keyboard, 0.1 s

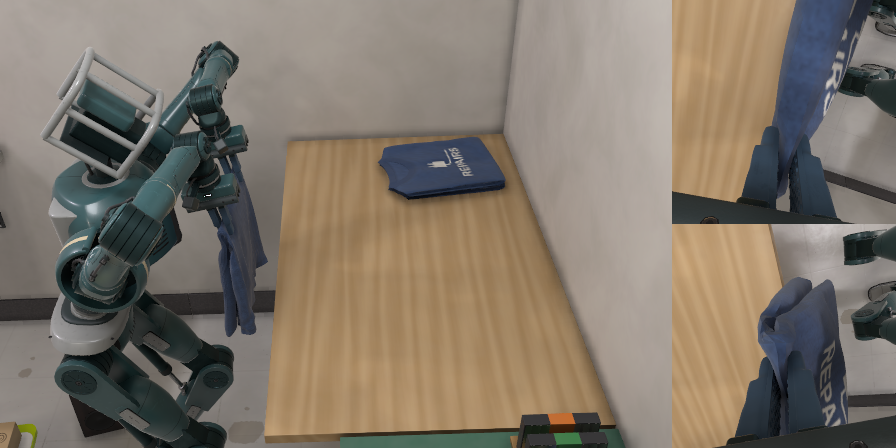R -269 948 1263, 21 98 0, -98 21 -2, 7. L -270 945 1464, 21 98 1, -98 21 -2, 10. Base. Camera 2079, -2 60 80, 100 3 0

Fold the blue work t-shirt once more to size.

R> a1 f11 x1 L> a1 f11 x2
